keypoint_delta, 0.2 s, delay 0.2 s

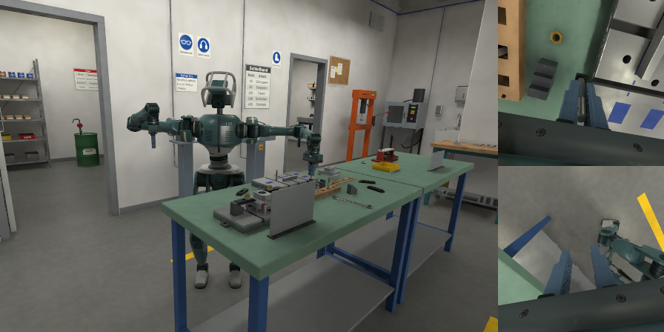R -535 279 1620, 0 100 0, -30 0 95, 26. L 382 419 1640, -1 100 0, -66 -1 75, 9. Base. Camera 502, 1 23 97, 100 -3 0

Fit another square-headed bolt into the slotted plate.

R500500500 L497508504507501492496501505 B500500500
